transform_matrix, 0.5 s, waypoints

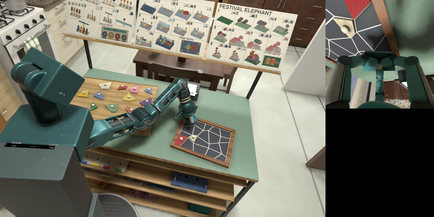R 456 -503 77, 21 -30 -93, 95 28 13, 11, tips 0 -15 135, 11 6 136, -12 7 135. Base. Camera -359 -287 965, 70 -5 -71, 1 -100 8
matrix: -0.218 0.952 0.214 0.456 0.913 0.276 -0.301 -0.503 -0.346 0.130 -0.929 0.077; gripper: 0.011; thumb: 0.000 -0.015 0.135; index: 0.011 0.006 0.136; middle: -0.012 0.007 0.135
base: 0.000 0.000 0.000

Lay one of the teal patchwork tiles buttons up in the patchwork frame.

matrix: -0.552 0.833 0.012 0.317 0.833 0.553 -0.026 -0.530 -0.028 -0.004 -1.000 0.054; gripper: 0.000; thumb: 0.000 -0.003 0.127; index: -0.006 -0.003 0.122; middle: 0.004 -0.003 0.122
